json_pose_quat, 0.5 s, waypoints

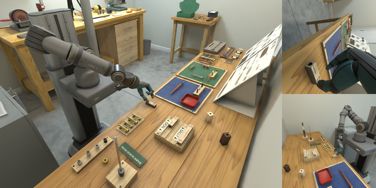R 431 104 44, 59 1 -81, -2 100 0, 17, tips 13 19 104, 13 60 105, 6 37 62. Base. Camera 807 -415 552, -51 61 -60, 77 63 -1
{"arm": {"position": [0.431, 0.104, 0.044], "rotation": [0.309, -0.008, 0.951, 0.004], "gripper": 0.017, "thumb": [0.013, 0.019, 0.104], "index": [0.013, 0.060, 0.105], "middle": [0.006, 0.037, 0.062]}, "base": [0.000, 0.000, 0.000]}

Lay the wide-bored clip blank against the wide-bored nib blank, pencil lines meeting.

{"arm": {"position": [0.436, 0.105, 0.018], "rotation": [0.309, -0.006, 0.951, 0.003]}}
